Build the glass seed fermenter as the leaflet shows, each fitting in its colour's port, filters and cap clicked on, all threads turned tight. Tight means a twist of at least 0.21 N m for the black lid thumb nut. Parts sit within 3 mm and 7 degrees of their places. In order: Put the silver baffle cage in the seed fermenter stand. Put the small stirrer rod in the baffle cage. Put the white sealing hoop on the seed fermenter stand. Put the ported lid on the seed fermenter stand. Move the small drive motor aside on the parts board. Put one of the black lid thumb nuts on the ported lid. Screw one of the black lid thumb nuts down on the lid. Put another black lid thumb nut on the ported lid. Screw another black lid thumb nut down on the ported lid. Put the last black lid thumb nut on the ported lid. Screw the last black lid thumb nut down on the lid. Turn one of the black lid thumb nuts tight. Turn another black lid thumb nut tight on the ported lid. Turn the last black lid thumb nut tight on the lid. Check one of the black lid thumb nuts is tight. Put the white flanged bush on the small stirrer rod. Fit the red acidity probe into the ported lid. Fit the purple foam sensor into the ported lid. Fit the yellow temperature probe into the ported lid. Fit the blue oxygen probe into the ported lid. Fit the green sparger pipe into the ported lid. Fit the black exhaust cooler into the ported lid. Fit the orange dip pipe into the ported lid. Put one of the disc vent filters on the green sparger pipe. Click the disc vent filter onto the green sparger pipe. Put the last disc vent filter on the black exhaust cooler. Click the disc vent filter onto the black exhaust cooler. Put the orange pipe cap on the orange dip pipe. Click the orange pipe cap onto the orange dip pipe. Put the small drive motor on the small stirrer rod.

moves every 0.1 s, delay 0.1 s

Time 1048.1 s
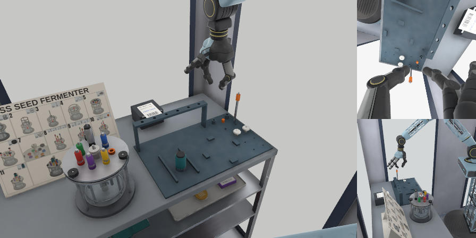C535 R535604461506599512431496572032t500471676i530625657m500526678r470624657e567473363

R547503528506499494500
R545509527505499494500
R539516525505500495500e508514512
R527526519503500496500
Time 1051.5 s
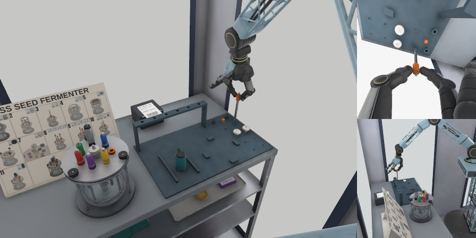C535 R562630481515597521430496571015t500479676i530623659m500517678r470625657e571492378

Rt500507497i500499501m500488495r500495505
Rt500512495i500495504m500481491r500493506
Rt500513495i500491507m500480491r500493506
R500498499t500513495i500491507m500479491r500492506
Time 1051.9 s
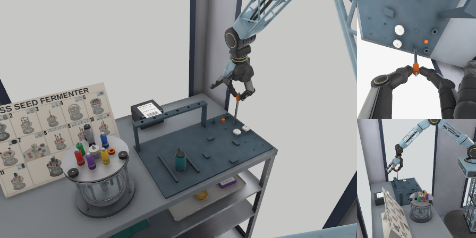C535 R562630481515597521430496571012t500480675i530618663m500515677r470619662e571492378

R499488498i500492506m500480491r500492506
R497476496i500492505r500492506
R494462493i500492505r500492505
R491455489i500493504r500492505
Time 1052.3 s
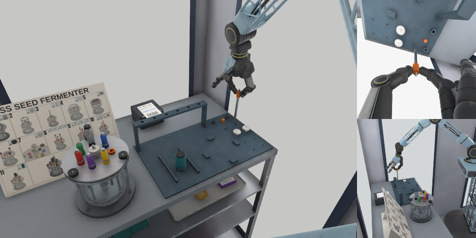C535 R561624479515597521430496571012t500480675i530609669m500515677r470611668e571489376

R483453484500504500500i500492504r500492505
R473458477500508500500i500493504r500492505e486472476
R463469471499512500500i500493503
R457480467499515500500i500494503r500497502
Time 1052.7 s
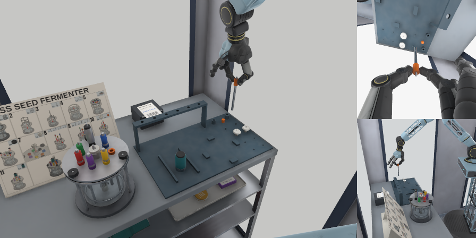C535 R553606472517596521435495576012t500480675i530601674m500515677r470602674e568477366

R454487466499517499500
R452488466499517499500
R453488465499517500500i500498501r500501499
R455487466499517500500
